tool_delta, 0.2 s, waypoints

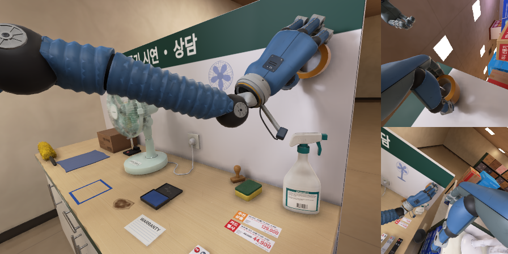R 222 -272 265, 0 100 0, 69 0 72, 154, tips 26 -17 196, 37 167 199, 7 168 200, -22 168 194. L 352 -32 580, 69 0 73, -36 87 34, 97, tips 26 -14 198, 37 -136 200, 7 -138 200, -22 -132 194. Camera 452, -2 24 97, 100 9 0

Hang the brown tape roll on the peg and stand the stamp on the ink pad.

R500500500500500500500 L501502501500500500485t500482499i499509500m501507499r500500500
